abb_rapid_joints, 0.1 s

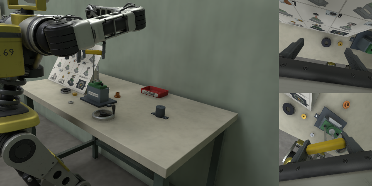R joints 105 8 -87 96 -74 94 -137, 362 44 231, 0 0 -100, 72 -69 0, 83. L joints 107 65 -98 119 100 -92 54, 374 260 185, 0 0 -100, 0 -100 0, 110. Torso joints 364. Base. Camera -297 -838 388, 72 62 -30, 66 -74 6
T_ROB_R: MoveAbsJ [105.1,7.6,-86.8,95.5,-74.5,93.8,-137.4], vmax, fine, tool0;
T_ROB_R: g_MoveTo 83.3;
T_ROB_L: MoveAbsJ [107.1,64.6,-98.4,119.2,99.9,-92.4,54.3], vmax, fine, tool0;
T_ROB_L: g_MoveTo 109.8;
Set_torso [363.6];
Set_base [0.0,0.0,0.0];

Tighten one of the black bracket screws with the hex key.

T_ROB_R: MoveAbsJ [105.2,7.5,-86.8,95.5,-74.5,93.9,-138.1], vmax, fine, tool0;
T_ROB_R: g_MoveTo 73.5;
T_ROB_L: g_MoveTo 110.0;
